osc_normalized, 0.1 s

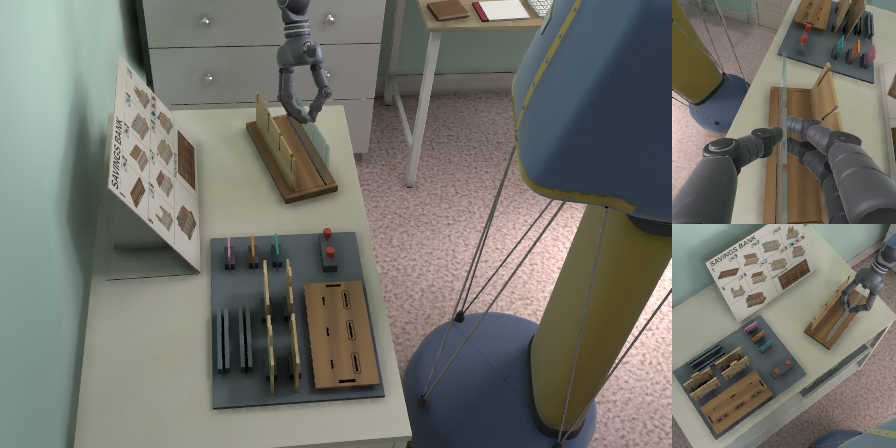R 611 -180 925, -21 56 -80, 90 44 7, 0, tips 0 -11 175, 15 9 177, -15 9 177. Camera 466 1281 2110, 3 -69 -73, -99 -10 6

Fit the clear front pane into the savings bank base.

[0.006, -0.005, -0.005, 0.000, 0.000, 0.000, 1.00, 0.000, 0.000, 0.000, 0.000, 0.000, 0.000, 0.000, 0.000, 0.000]
